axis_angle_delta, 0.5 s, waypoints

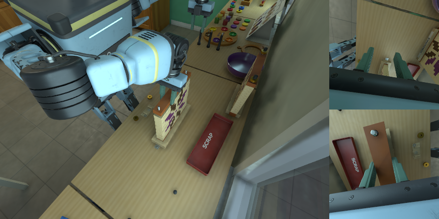R 404 -48 272, -1 -18 -98, -100 1 1, 35. L 329 391 344, 0 0 -100, 100 0 0, 46. Base. Camera 600 -377 733, -31 49 -81, 86 51 -2

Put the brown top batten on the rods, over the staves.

right position: 0.1 0.0 -0.8; rotation: 0.46 0.13 0.88 0.6; gripper: 0.0
left position: 0.0 0.0 0.0; rotation: 0.42 0.71 0.56 0.3
base: 0.0 0.0 0.0
